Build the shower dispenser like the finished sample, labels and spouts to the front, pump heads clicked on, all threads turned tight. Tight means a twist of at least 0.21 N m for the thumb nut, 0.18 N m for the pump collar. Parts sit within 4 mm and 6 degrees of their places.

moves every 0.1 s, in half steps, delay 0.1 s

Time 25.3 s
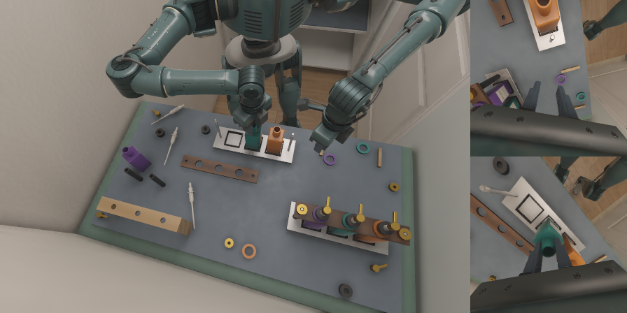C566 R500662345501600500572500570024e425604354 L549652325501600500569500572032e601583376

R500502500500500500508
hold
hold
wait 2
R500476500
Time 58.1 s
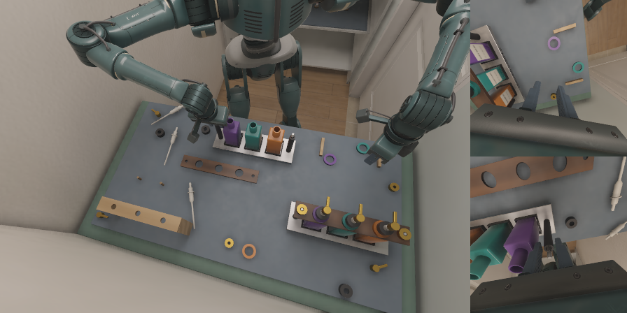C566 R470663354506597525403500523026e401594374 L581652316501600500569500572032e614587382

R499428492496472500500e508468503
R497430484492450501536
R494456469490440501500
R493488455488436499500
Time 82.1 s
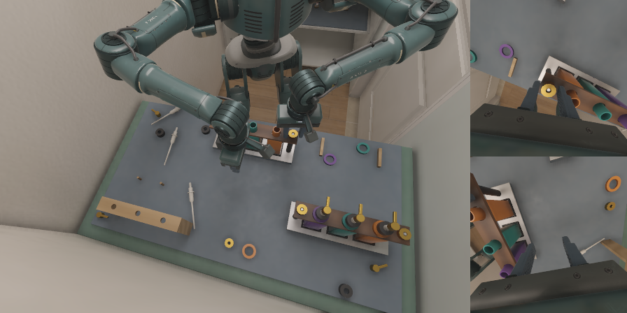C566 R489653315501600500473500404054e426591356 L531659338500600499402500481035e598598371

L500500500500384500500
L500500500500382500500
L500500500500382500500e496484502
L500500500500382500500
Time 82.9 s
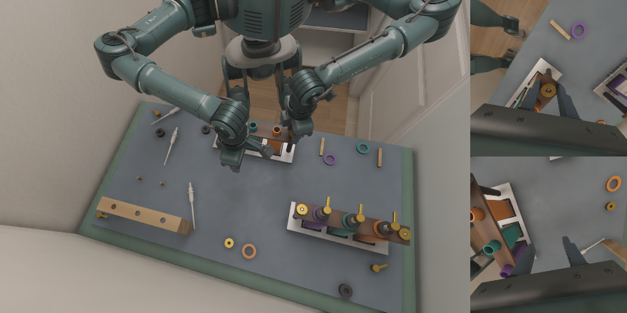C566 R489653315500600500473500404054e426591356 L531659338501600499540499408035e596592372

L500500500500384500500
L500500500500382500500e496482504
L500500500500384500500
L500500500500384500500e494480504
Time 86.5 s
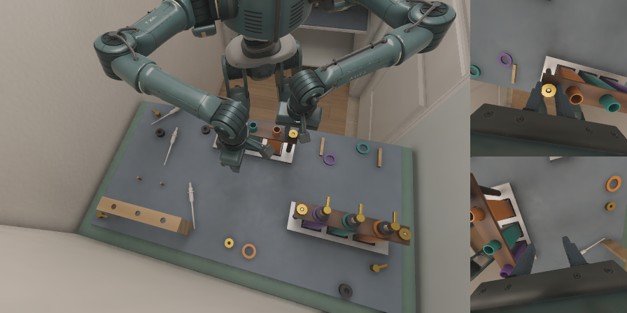C566 R489653315501600500473500404054e426591356 L531659338500600500405501530025e598599371

L500500500500502500500
hold
hold
L500500500500496500510
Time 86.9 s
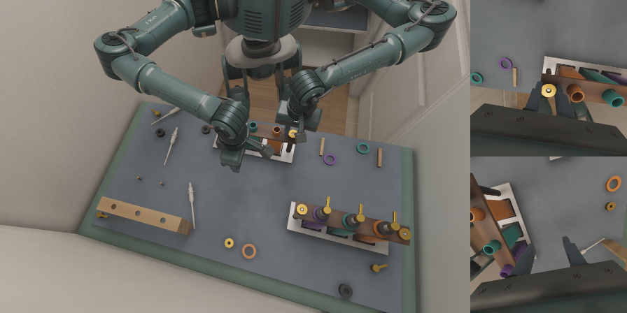C566 R489653315501600500473500404054e426591356 L531659338500600500405501532025e598598371

L500500500500486500500
L500500500500446500500
L500500500500404500500
L500500500500386500500e500488502
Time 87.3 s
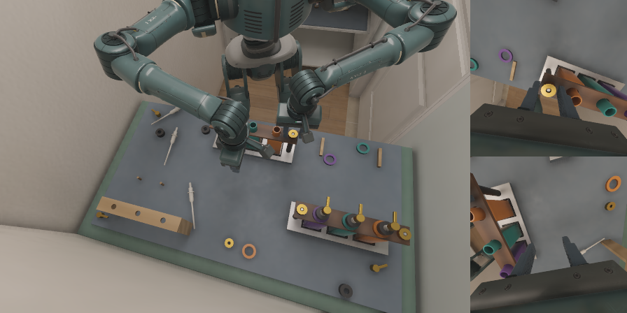C566 R489653315501600500473500404054e426591356 L531659338500600500400500492035e598598371

L500500500500384500500
L500500500500382498500e498486502
L500500500500384500500
L500500500500384500500e498486502
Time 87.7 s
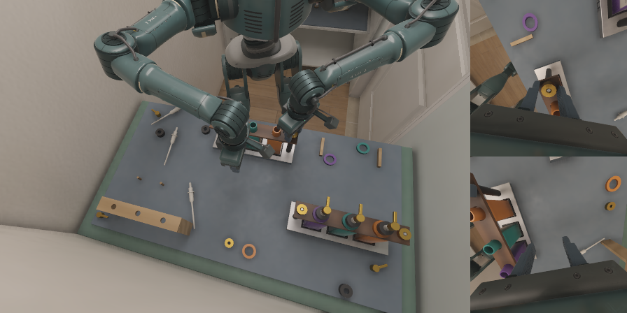C566 R489653315501600500473500404054e426591356 L531659338500600499444500417035e597596371

L500500500500384500500
L500500500500382500500
L498500500500382500500e496486502
L500500500500382500500
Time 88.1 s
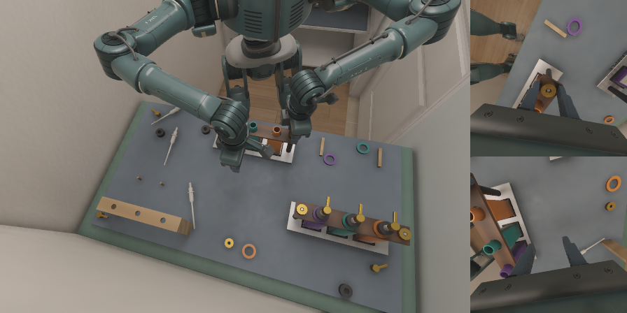C566 R489653315500600500473500404054e426591356 L531659338500600499529499404035e596593371

L500500500500384500500e492482501
L500500500500384500500
L500500500500384500500
L500500502500384500500e494482504
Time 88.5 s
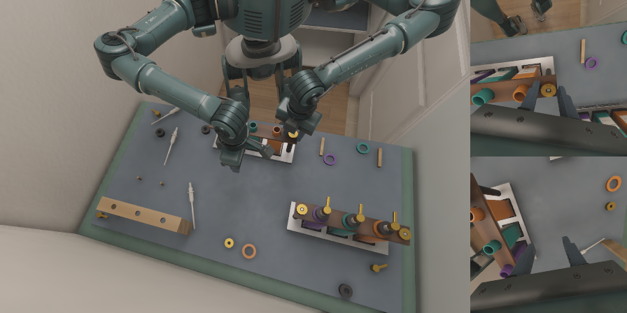C566 R489653315501600500473500404054e426591356 L531659338501600499593499462035e595590372

L500500500500382500500
L500500500500384500500
L500500500500382500500e492480503
L500500500500382500500
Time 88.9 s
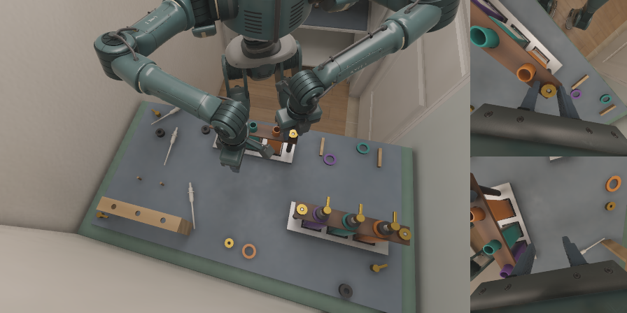C566 R489653315501600500473500404054e426591356 L531659338501600500587500549035e594585373

L500500500500388500500e490476505
L500500500500408500500
L500498500500436500500
L500500500500470500500
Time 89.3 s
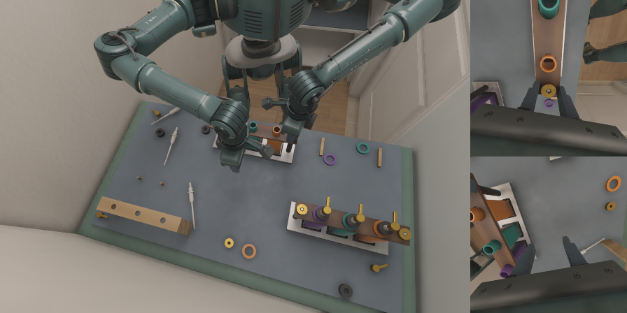C566 R489653315501600500473500404054e426591356 L531659338500600500536500593035e592582374

L500500500500504500485
L500500500500552500500
L500500500500596500500e508516497
L500502500500614500500
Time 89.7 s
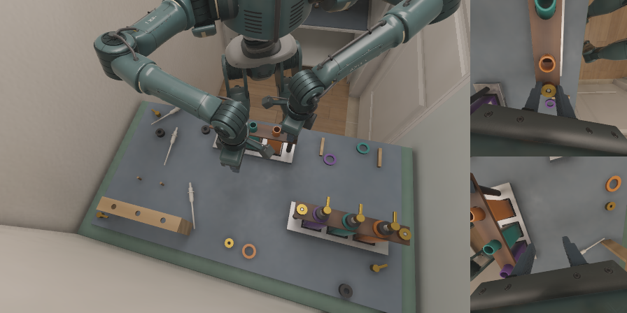C566 R489653315500600500473500404054e426591356 L531659338501600500566500575026e593583373

L500502500500618500500
L500502500500618500493e508518497
L500502500500618500500
L500502500502616500500e506518496
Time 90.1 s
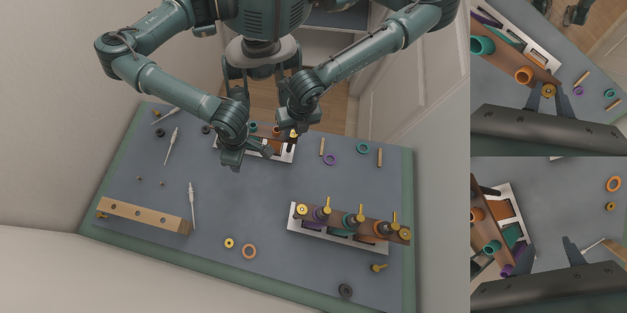C566 R489653315501600500473500404054e426591356 L531659338501600499600499496026e595588372

L500502500502618500500
L498500500500618500500e506516498
L498500500500618502500
L498500500500616500500e504514498
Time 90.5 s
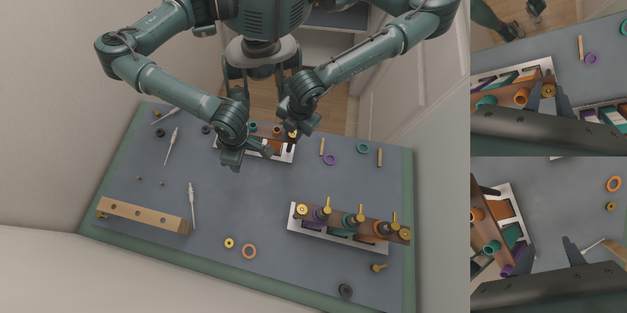C566 R489653315500600500473500404054e426591356 L531659338501600500559499419026e596592372

L498500500500616500504
L498500500500616500500e502512498
L500502500502618500500
L500500500502618500500e502510498
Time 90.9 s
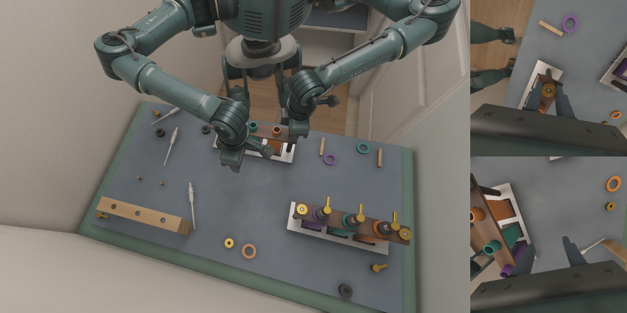C566 R489653315501600500473500404054e426591356 L531659338501600499474500403025e597595371

L500500500502616500500
L500500500500616500500
L500500500500618500500e498510498
L500500500500616500500
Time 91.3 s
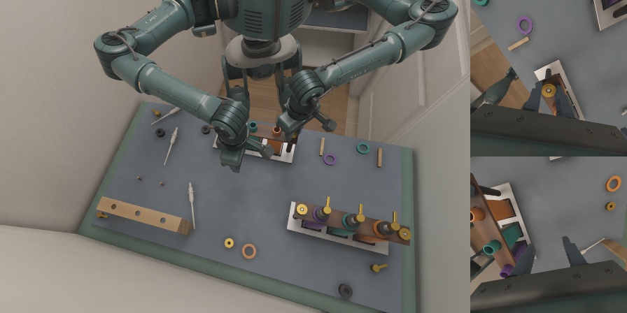C566 R489653315500600500473500404054e426591356 L531659338501600499409500459025e597597371

L500500500500614500500e498508498
L500500500500592500500
L500500500500564500500
L500500500500534500500
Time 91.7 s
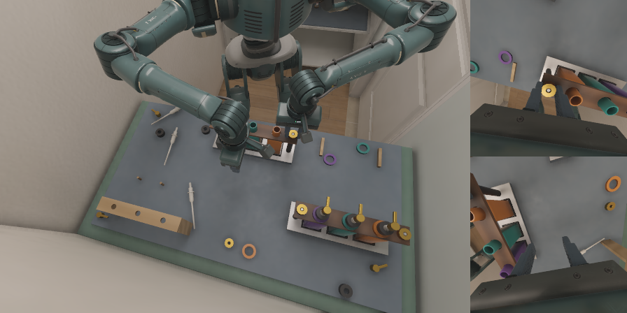C566 R489653315501600500473500404054e426591356 L531659338500600499404501527025e598599371

hold
hold
L500500500500498500510
L500500500500486500500
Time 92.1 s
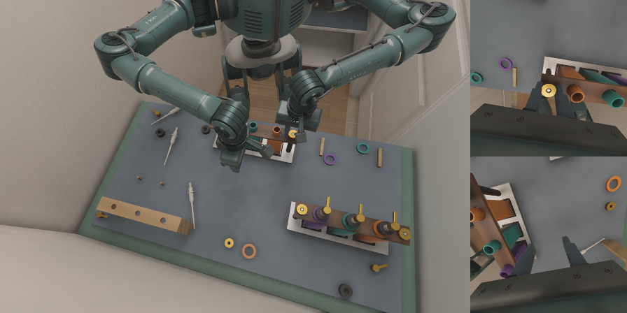C566 R489653315501600500473500404054e426591356 L531659338500600499405501531025e598599371

L500500500500444500500e496490500
L500500500500404500500
L498500500500386500500
L500502500500384500500e498486502
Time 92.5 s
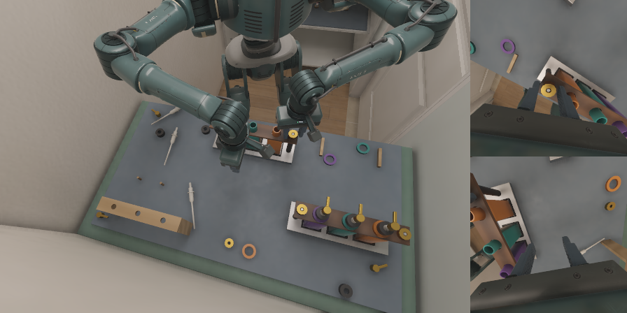C566 R489653315501600500473500404054e426591356 L531659338500600499405500470035e597598371

L500500500500384500500
L500498500500382500500
L500500500500382500500e498486502
L500500500500384500500
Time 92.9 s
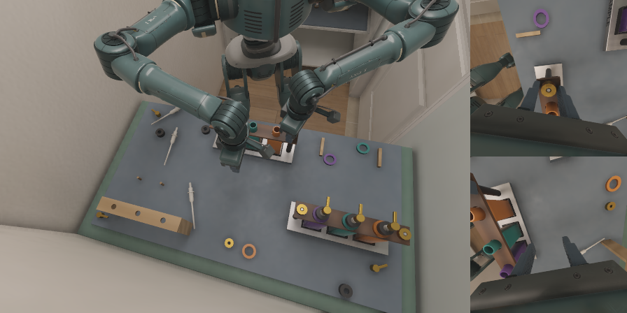C566 R489653315500600500473500404054e426591356 L531659338500600499464499407035e597595371

L500500500500384500500
L500500500500384500500e496486502
L500500500500382500500
L500500500500384500500
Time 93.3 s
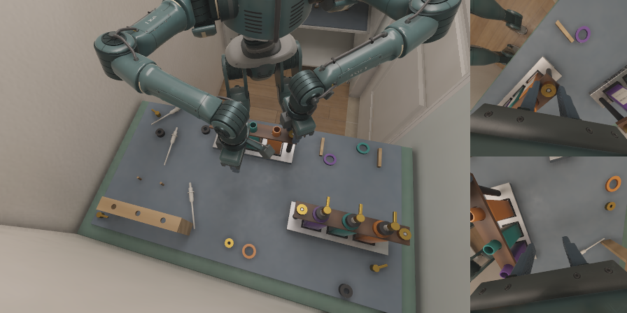C566 R489653315501600500473500404054e426591356 L531659338501600499550499413035e596592372

L500500500500384500500e494484502
L500500500500384500500
L500500500500382500500e494482504
L500500500500382500500
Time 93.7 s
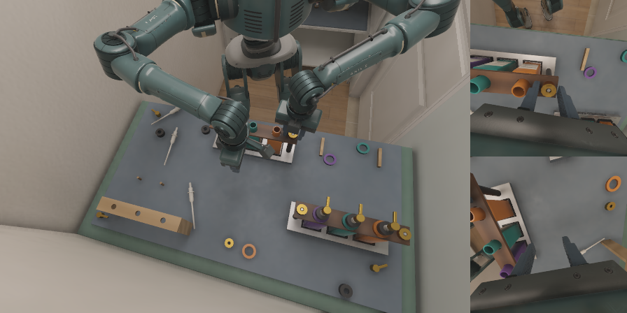C566 R489653315500600500473500404054e426591356 L531659338501600500599499484035e595589372

L500500500500382500500e494480504
L500500500500384500500
L500500500500384500500
L500500500500386500500e492480505
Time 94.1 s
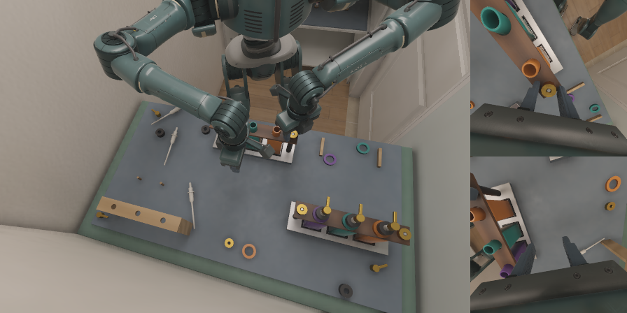C566 R489653315501600500473500404054e426591356 L531660338501600500574500567035e594585373

L500500500500408500500
L500500500500438500500
L500500500500470500500
L500500500500504500485
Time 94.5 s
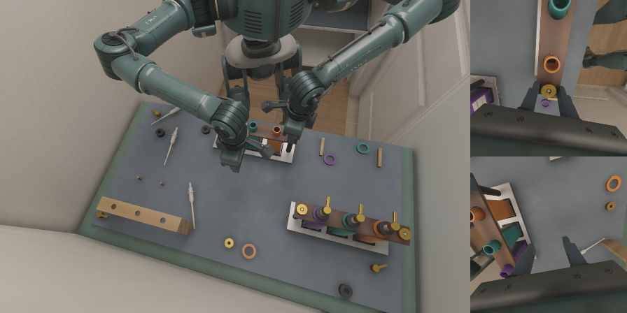C566 R489653315501600500473500404054e426591356 L531659338500600500533500594035e592582373

L500500500500552500500e504506498
L502500500500596500500
L500500500500614500500e508518497
L500500500500616500500
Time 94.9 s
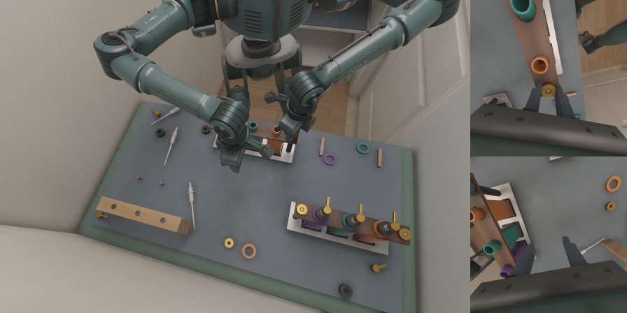C566 R489653315500600500473500404054e426591356 L531659338501600500581499559025e594585373

L500500500500618500494
L500500500500618500500e506516496
L500500500500616500500
L500500500502616500500e506514498
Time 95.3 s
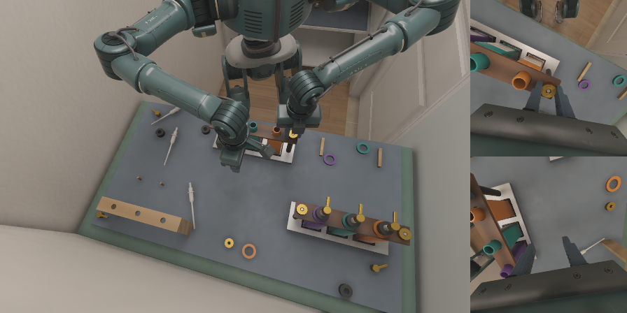C566 R489653315501600500473500404054e426590356 L531660338501600499597499474025e595589372

L500500500502618500500
L498500500500616500500
L498500500500616500500e502512498
L498500500502616500500
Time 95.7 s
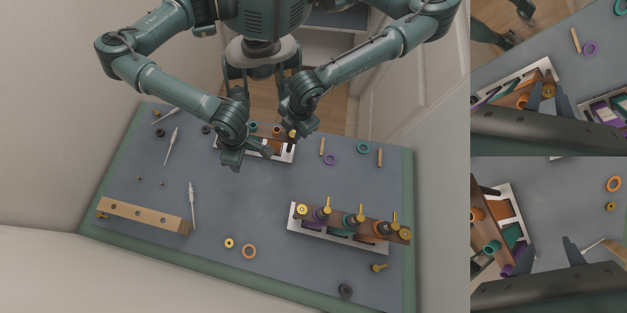C566 R489653315500600500473500404054e426591356 L531660338501600499540499408025e596593371

L498500500502618500500e502512498
L498500500502618500500
L498500500502616502500e502512498
L498500500502618502500
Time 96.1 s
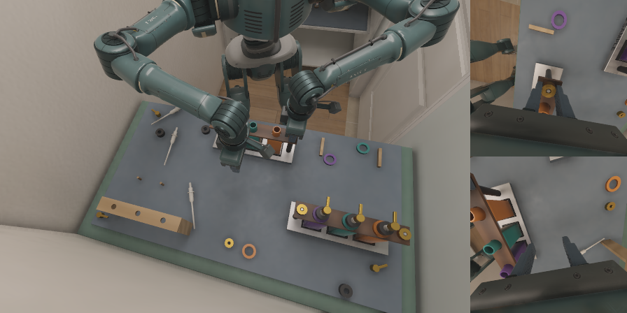C566 R489653315500600500473500404054e426591356 L531660338501600499454500411025e597596371

L498500502502618500500
L498500502502618500500e498508498
L498500502502616500500
L498500502502612500500
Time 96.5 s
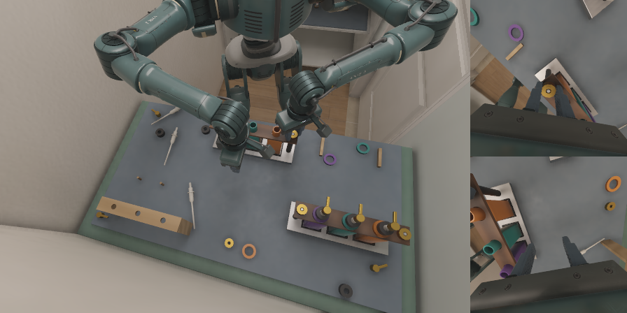C566 R489653315500600500473500404054e426591356 L531660338501600499402501480025e597598371

L500500502502592500500e502506500
L500500502500564500500
L500500502500534500500
L500500502500512500500
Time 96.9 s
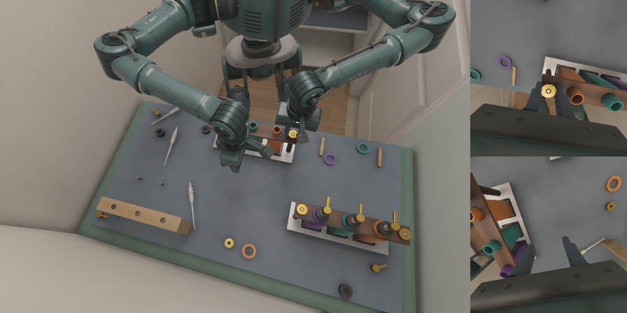C566 R489653315501600500473500404054e426591356 L531660338501600499405501531025e598599371

hold
hold
L500500502500496500510
L500500502500484500500
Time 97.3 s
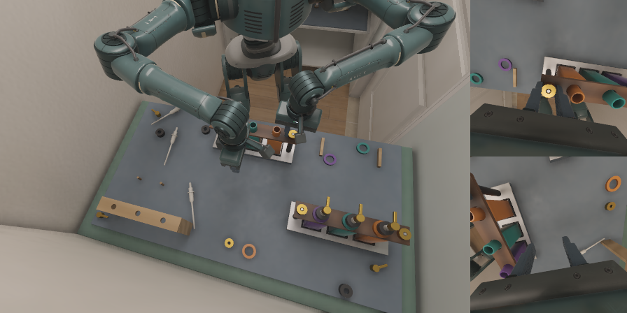C566 R489653315501600500473500404054e426591356 L531660338501600499405501531029e598599371

L500500500500444500500
L500500500500404500500e496490500
L500500500500386500500
L500500500500384500500e500488502
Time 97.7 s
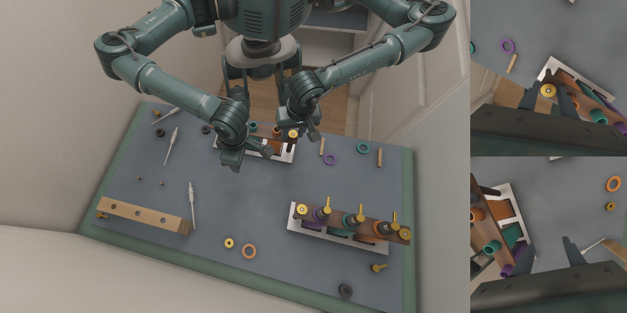C566 R489653315501600500473500404054e426591356 L531660338501600499404500471035e597598371

L500500500500382500500
L500500500500382500500
L500500500500382500500e498486502
L500500500500384500500
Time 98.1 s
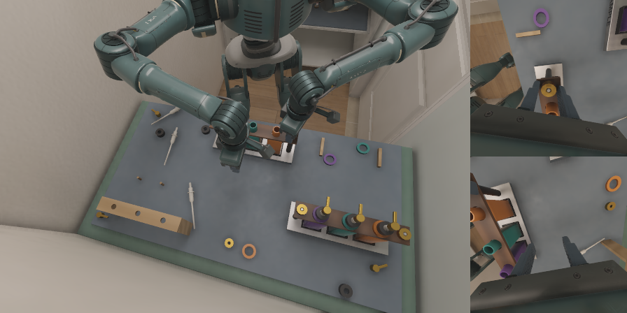C566 R489653315500600500473500404054e426591356 L531660338500600500463500407035e597596371

L500500500500382500500
L500500500500382500500e496486502
L500500500500382500500
L500500500500384500500e494482502
